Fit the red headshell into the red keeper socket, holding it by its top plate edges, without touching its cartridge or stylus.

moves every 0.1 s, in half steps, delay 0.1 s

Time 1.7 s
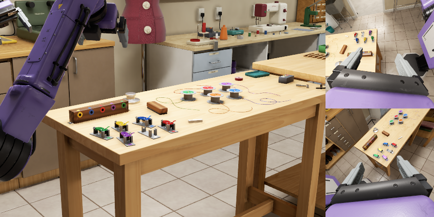C517 R464539519506558581599504490094e429572432 L381550616560558445421531447094e279562631

hold
R503504507
R507510514501498498500
R518524535501494496500
R530538557502488494500
R543554580503484492500
R552566596502482489500
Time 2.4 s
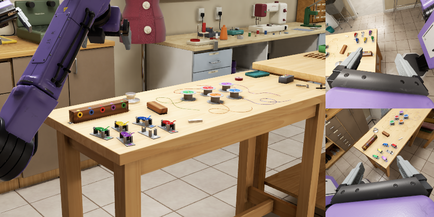C517 R468544526504558581600501495094e431572434 L381550616560558445421531447094e279562631

R557576604503480488500
R556580608504478486500
R558582609506478487500
R557582611506478487464
R555584610506480487500
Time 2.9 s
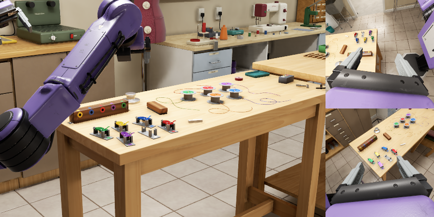C517 R478557544497556582599494508094e437571444 L381550616560558445421531447094e279562631

R553586609504480486500
R552590608504480486500
R552590608504480486500
R551594605504480486500
R549596604504478486500
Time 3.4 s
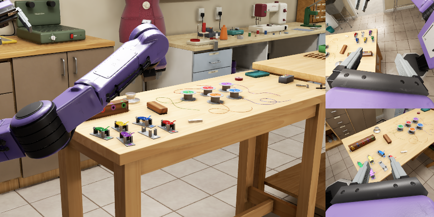C517 R488574565490555583596485522058e443573462 L381550616560558445421531447094e279562631

R546600602504478486500
R543602599504478486500
R535600592505482489500
R530594582504486491500
R521578564503490492500
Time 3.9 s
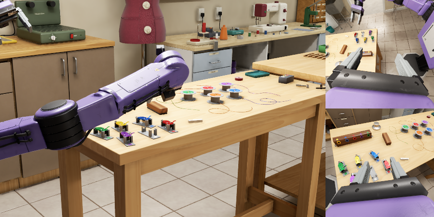C517 R497593584482554582591477535058e445580486 L381550616560558445421531447094e279562631

R515558543
R509536527
R506518513
hold
hold
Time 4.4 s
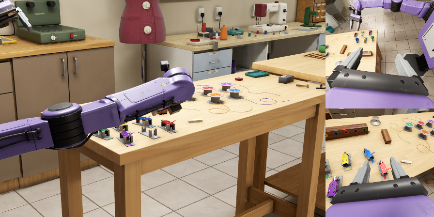C517 R499602591481554582589474538058e443584496 L381550616560558445421531447094e279562631

hold
R500500500
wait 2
R500504507500502500474
R500510514499502497500
R500522526499504494500
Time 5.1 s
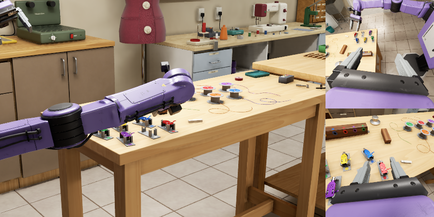C517 R499603592482554582589474537032e443584496 L381550616560558445421531447094e279562631

R503534533500504493500
R505542529499504494500
R508544524
R509540515499504497500
R508532510
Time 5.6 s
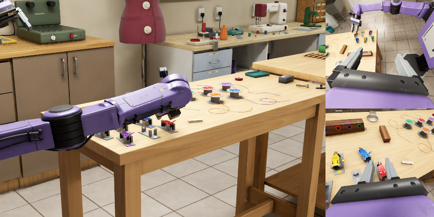C517 R500609597485555582589471536032e442587501 L381550616560558445421531447094e279562631

R507524504
R503516502
hold
hold
hold
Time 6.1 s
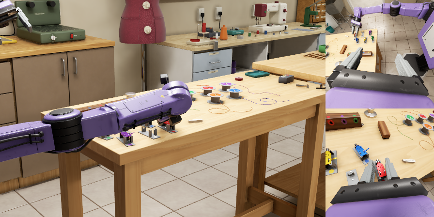C517 R501613598486555582589470535032e442589502 L381550616560558445421531447094e279562631

R501500498
hold
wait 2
R500500500
R501500498500500500495
hold
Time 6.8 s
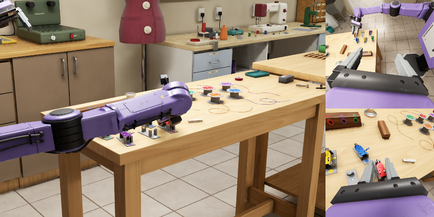C517 R501614598486555582589470535030e442589502 L381550616560558445421531447094e279562631

R501500498500500500495
R500500500500500500495
R500500500500500500495
R500500500500500500495
hold
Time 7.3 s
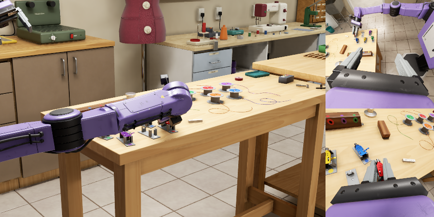C517 R501614598486555582589470535020e442589502 L381550616560558445421531447094e279562631

R500500500500500500495
hold
hold
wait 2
R500502500499500502516
hold
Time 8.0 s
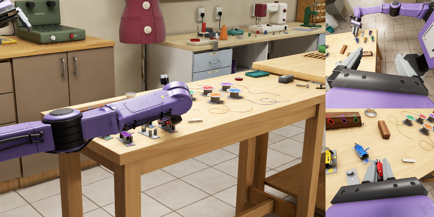C517 R501614598486555582589470535031e442589502 L381550616560558445421531447094e279562631

hold
hold
hold
hold
R500494500 L500496500
R500482500e500484500 L500484500e500484500
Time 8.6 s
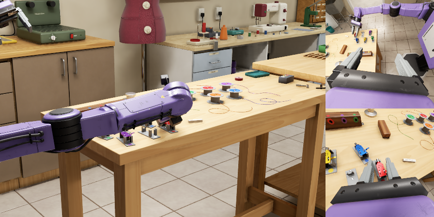C517 R501614598486556582589471535035e441589503 L381550616560558445421531447094e279562631

R500464500e500466500 L500464500e500466500
R500446500e500448500 L498446499e500448500
R500432500e499436502 L498432499e503436499
R500426500e498432503 L498428499e504432498
R500430500e498434503 L500430500e504434498
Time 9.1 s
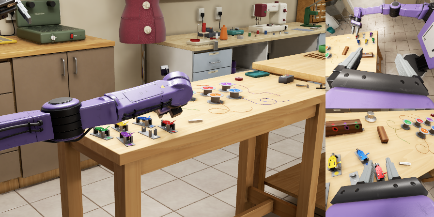C517 R501604598486555582589471535035e441580504 L381540616560558445421531447094e279553631

R500438500e500440500 L500438500e501440498
R500448500e501444498 L500448500e497444501
R500460500e503452495 L500460500e494454501
hold
hold
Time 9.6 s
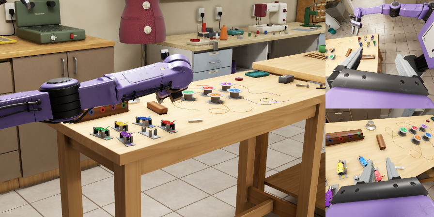C517 R501594598486556582589471535035e441569503 L381530616560558445421531447094e279543631

hold
hold
hold
hold
R498504499497500498496
R494512498493500493500
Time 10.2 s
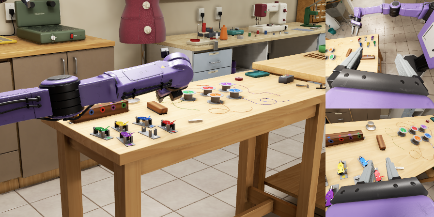C517 R501594598486556582589471535034e441569503 L381530617560558445421531447094e279542631

R488528500484498485500
R485540497475496479500
R482550498470494476500
R487556498467496474500
R493558500467496474500
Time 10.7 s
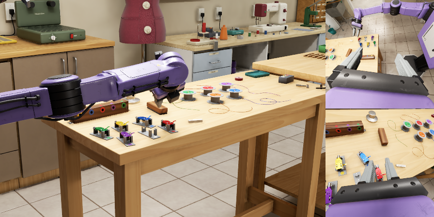C517 R499600598491567574585466541031e443567500 L381530616560558445421531447094e279542631

R499554502470496473500
R505550503477496480500
R507546504484498485500
R511542505
R510536507
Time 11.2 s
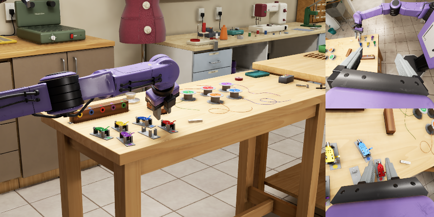C517 R499611598500579561579462549031e441567504 L381530617560558445421531447094e279542631

R509526504
R505520503
hold
R502504501
hold
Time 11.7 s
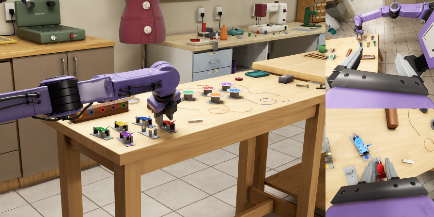C517 R500615599501580560578462549031e440570507 L381530617560558445421531447094e279542631

hold
hold
R500500500500498500500
R501502498500498500497
hold
hold
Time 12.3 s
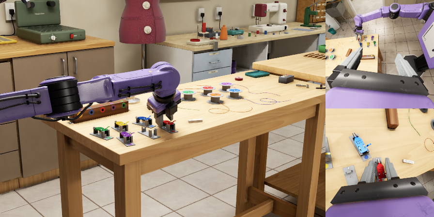C517 R501615599501580560578461550028e439570508 L381530617560558445421531447094e279542631

R500500500500498500497
hold
R499500502500500500497
R500500500
R500500500500500500497
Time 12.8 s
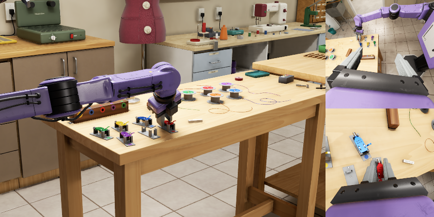C517 R500616599500580560577461550022e439571508 L381530617560558445421531447094e279542631

hold
R500498500500500500497
hold
hold
R501500498500500500496
R501500498500500500509
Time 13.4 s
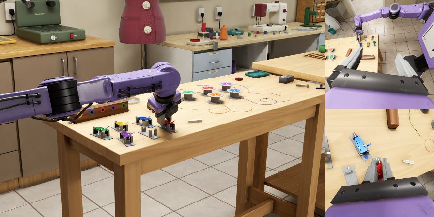C517 R501615599500580560577461550019e439571509 L381530617560558445421531447094e279542631

hold
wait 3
R500498500
R500494500
R500488500
R500482500
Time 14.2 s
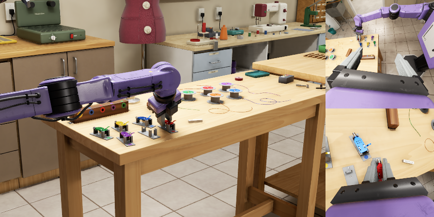C517 R501615599500580560577462550019e439570509 L381530617560558445421531447094e279542631

R498478499
R498474499
R497474498
R497474498
R497480498
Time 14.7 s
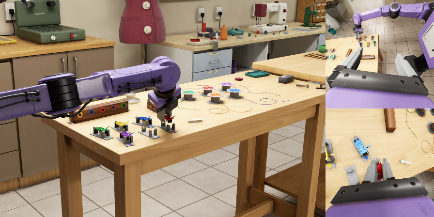C517 R500610599501580560577461550019e439568508 L381530617560558444421531447094e279542631

R497488498
hold
hold
hold
R500498500
hold
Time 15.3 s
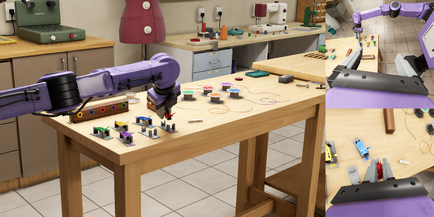C517 R500609599500580560577462550019e439567507 L381530617560558445421531447094e279542631

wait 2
R494500494500498500500
R489500488500496500500
R476500475500492500500
R462498463499488502500
R450498453500486500500
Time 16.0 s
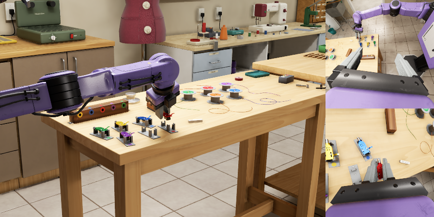C517 R498609597499580560576461552019e442565500 L381530617560558444421531447094e279542631

R443498449501484503500
R441502447501484503500
R447504453
R459514464499492502500
R473522475
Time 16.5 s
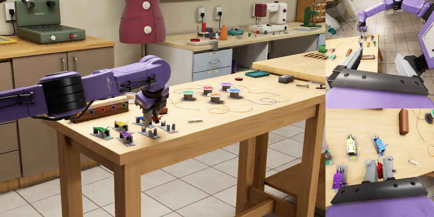C517 R487609587493579560571461559019e446563483 L381530616560558444421531447094e279542631

R485524486
R494522494
hold
hold
hold
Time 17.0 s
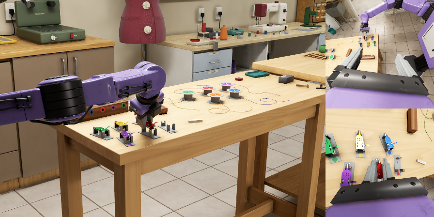C517 R485613585492580560571462560019e446564480 L381530617560558445421531447094e279542631

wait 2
R498502499
R498504499
R498506499
R500508500
R500510500
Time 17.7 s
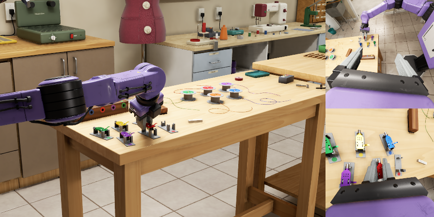C517 R485614585492580560571462560019e447564480 L381530617560558445421531447094e279542631

R500512500
R500510500
R500508500
hold
hold
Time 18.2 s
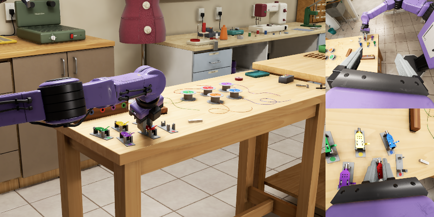C517 R485615585492580560571462560019e447565480 L381530617560558445421531447094e279542631

hold
R498500499500500500515
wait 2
R500500500
R500500500502500501500
R501498498503498507500
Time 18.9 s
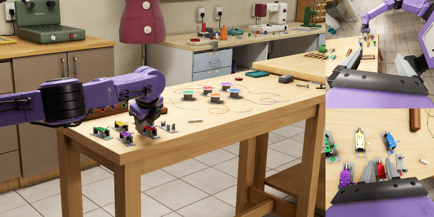C517 R485615585493580560571462560034e447565480 L381530617560558445421531447094e279542631

R501496498506496516500
R501494498509494527500
R501492498509492537500
R501492498510492543500
R501492498513490546500
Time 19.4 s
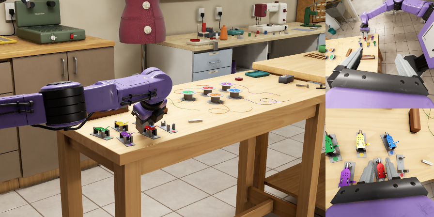C517 R485615585479575563574470560034e447569484 L381530616560558445421531447094e279542631

R501494498514492545500
R501496498513492539500
R501498498510494533500
R501498498508494524500
R501498498505496515500
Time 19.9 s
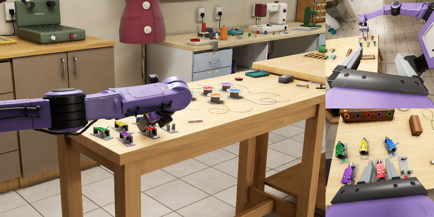C517 R486614584456561566577486563034e445575496 L381530617560558445421531447094e279542631

hold
hold
R498500499
hold
hold
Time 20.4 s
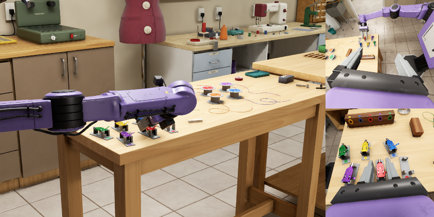C517 R486614584454558567576488564034e444576498 L381530616560558445421531447094e279542631

R500500500
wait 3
R500498500500500500495
hold
R500498500500500500495
R500500500500500500495
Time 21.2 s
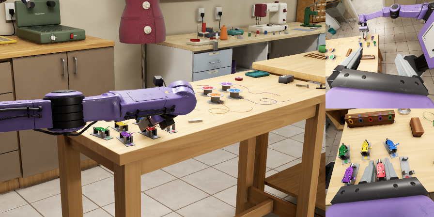C517 R486613584454559567576488564027e444576498 L381530617560558445421531447094e279542631

R500500500500500500495
R500500500500500500495
R498500499500500500495
R500500500500500500495
hold
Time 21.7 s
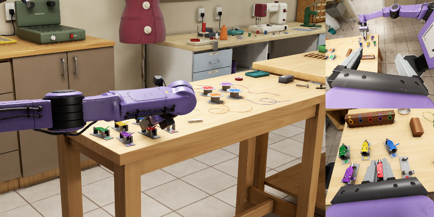C517 R486614584454559566576488564019e444576498 L381530617560558445421531447094e279542631

R500500500500500500495
hold
R500500500500500500504
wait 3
R500492500
R500482500
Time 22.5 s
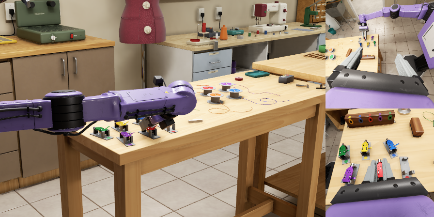C517 R486613584454559566576488564019e443576499 L381530617560558445421531447094e279542631

R497462501
R497448501
R494444506
R489452510
R489468510
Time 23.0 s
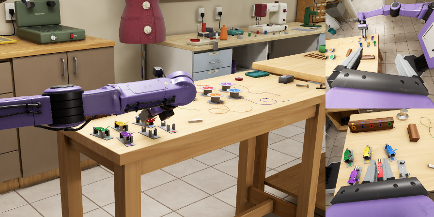C517 R485604585454559566576488564019e444572498 L381530616560558445421531447094e279542631

hold
hold
hold
hold
hold
R492500509
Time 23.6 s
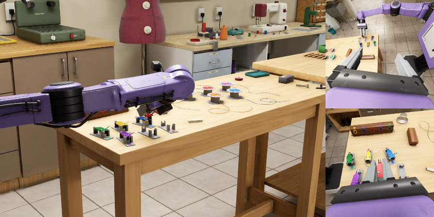C517 R484603586454559566576488564019e444571497 L381530617560558445421531447094e279542631

R479500522
R454500544
R433498563
R411498583
R398498594
